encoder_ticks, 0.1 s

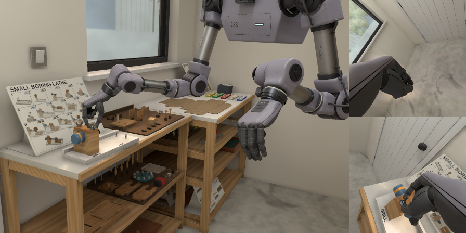R joints 9 3 91 -15 -65 30, 533 -334 141, 3 -1 -100, 89 -45 3, 4, tips 15 33 124, 22 60 126, 5 44 74, -11 40 66, -27 38 59. L joints -20 10 135 0 -80 0, 345 322 213, -3 16 -99, -100 5 4, 0, tips 15 -41 124, 21 -51 125, 5 -50 125, -11 -51 122, -29 -52 109. Torso joints 787. Base. Camera 926 833 493, -54 -81 -25, -84 54 4
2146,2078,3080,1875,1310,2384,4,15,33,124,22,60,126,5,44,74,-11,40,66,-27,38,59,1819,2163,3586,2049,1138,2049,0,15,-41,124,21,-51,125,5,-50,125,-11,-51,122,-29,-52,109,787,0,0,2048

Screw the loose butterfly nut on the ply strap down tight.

2159,2052,3054,1788,1287,2495,0,22,38,123,22,55,125,5,44,74,-11,40,66,-27,38,59,1820,2163,3586,2049,1138,2049,0,15,-44,122,21,-49,125,5,-49,125,-11,-51,122,-29,-52,109,787,0,0,2048
